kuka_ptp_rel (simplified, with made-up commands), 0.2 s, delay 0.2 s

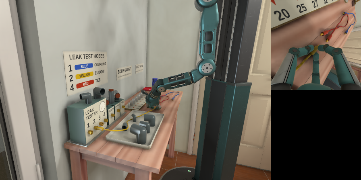R joints 31 -12 83 -32 -41 159, 227 -251 825, -40 -58 -71, -92 20 35, 16, tips 0 -15 153, 14 8 152, -15 9 153. Torso joints 838. Base. Camera 648 741 1211, -26 -94 -24, -96 26 1

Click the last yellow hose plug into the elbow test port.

PTP_REL {A1 -0.04, A2 0.01, A3 -0.13, A4 -0.11, A5 0.08, A6 0.14}
GRIP(0.0)
SET_thumb({thumb_x 0.0, thumb_y 1.3, thumb_z -1.3})
SET_index({index_x -1.9, index_y -0.5, index_z -1.4})
SET_middle({middle_x 2.5, middle_y -1.3, middle_z -1.0})
